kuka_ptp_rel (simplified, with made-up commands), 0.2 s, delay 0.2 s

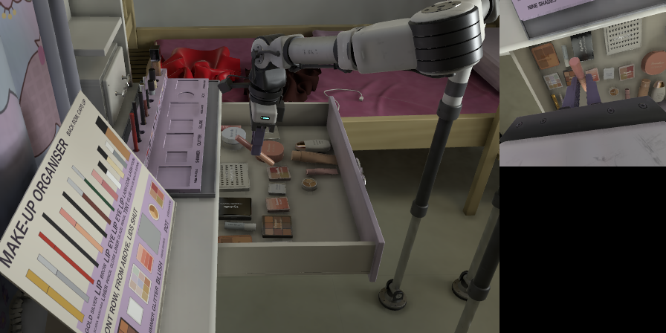R joints -55 95 110 120 102 66 122, 675 -14 190, 12 -1 -99, -15 -99 0, 13. Torso joints 667. Base. Camera 884 899 804, -17 -80 -58, -98 20 2

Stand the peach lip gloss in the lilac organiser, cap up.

PTP_REL {A1 3.97, A2 -3.53, A3 0.04, A4 -2.83, A5 15.51, A6 -2.50, A7 -7.02}
GRIP(9.3)
SET_torso({t1 12.8})
